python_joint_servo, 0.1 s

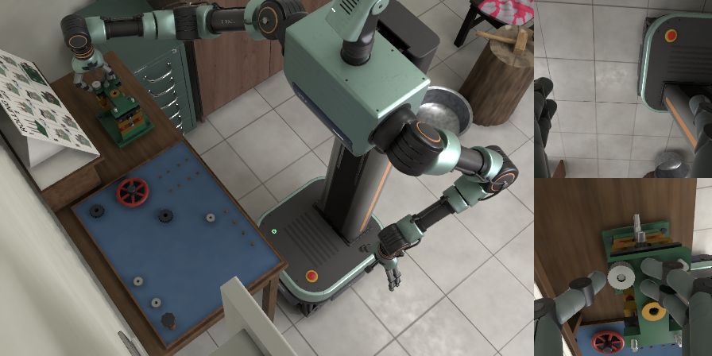R joints 28 52 67 46 -103 167, 478 -610 978, -1 0 -100, -99 10 1, 33, tips 0 -25 145, 12 25 146, -12 24 147. L joints -57 21 118 13 -60 101, 92 310 714, 0 0 -100, 0 -100 0, 126, tips 0 75 145, 12 -74 147, -12 -74 147. Torso joints 772. Base. Camera 757 541 2446, -30 -35 -89, -79 62 2
right.servo_j([0.496, 0.910, 1.166, 0.795, -1.805, 2.921])
right.gripper.move(0.033)
right.move_thumb(0.000, -0.025, 0.145)
right.move_index(0.012, 0.025, 0.146)
right.move_middle(-0.012, 0.024, 0.147)
left.servo_j([-0.987, 0.370, 2.052, 0.233, -1.047, 1.765])
left.gripper.move(0.126)
left.move_thumb(0.000, 0.075, 0.145)
left.move_index(0.012, -0.074, 0.147)
left.move_middle(-0.012, -0.074, 0.147)
torso.move(0.772)
base.move(0.000, 0.000, 0.000)

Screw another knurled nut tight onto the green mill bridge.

right.servo_j([0.505, 0.912, 1.169, 0.794, -1.817, 2.921])
right.gripper.move(0.035)
right.move_thumb(0.000, -0.027, 0.145)
right.move_index(0.012, 0.026, 0.146)
right.move_middle(-0.012, 0.026, 0.147)
left.servo_j([-0.987, 0.372, 2.052, 0.235, -1.046, 1.766])
